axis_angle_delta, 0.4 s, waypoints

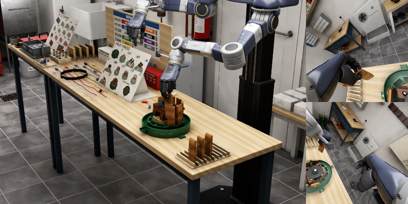R 501 -212 433, 0 0 -100, 86 50 0, 28, tips 15 17 125, 15 77 125, 6 44 74, -10 40 66, -21 39 60. L 515 59 242, -4 7 -100, -90 -43 0, 7, tips 15 -36 124, 24 -58 125, 7 -58 125, -10 -42 56, -22 -41 51. Base. Camera 1618 1647 979, -50 -78 -37, -84 54 -1

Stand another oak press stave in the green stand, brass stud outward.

right position: 0.0 0.0 0.0; rotation: 0.14 0.02 0.99 0.3; gripper: 2.8; thumb: 0.0 0.0 0.0; index: 0.0 0.0 0.0; middle: 0.0 0.0 0.0; ring: 0.0 0.0 0.0; little: 0.0 0.0 0.0
left position: -1.3 -9.0 -3.5; rotation: 0.14 0.09 0.99 8.2; gripper: 0.0; thumb: 0.2 -1.9 -0.7; index: -0.2 1.0 -0.4; middle: -0.1 1.1 -0.5; ring: 0.0 0.1 0.1; little: 0.1 0.2 0.1
base: 0.0 0.0 0.0
